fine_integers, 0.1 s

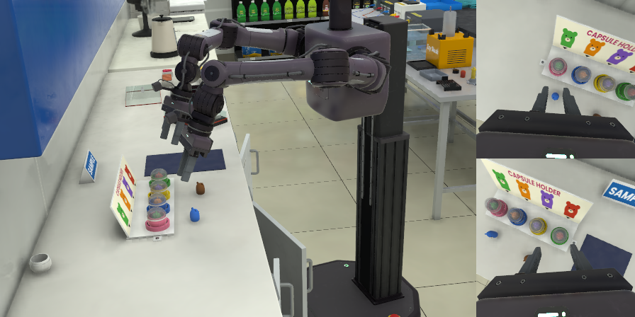R 634 7 1018, 39 12 -91, 30 -95 0, 58. L 652 269 1007, 41 2 -91, 5 -100 0, 29. Base. Camera 931 1727 1664, -26 -88 -39, -95 31 -6
63408,705,101823,-29776,-4515,-6308,5816,65242,26934,100742,-30625,-758,-6512,2867,0,0,0

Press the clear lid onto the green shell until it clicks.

58434,342,102864,-29793,-4511,-6238,6919,65219,26928,100770,-30609,-754,-6512,2867,-1,7,-1
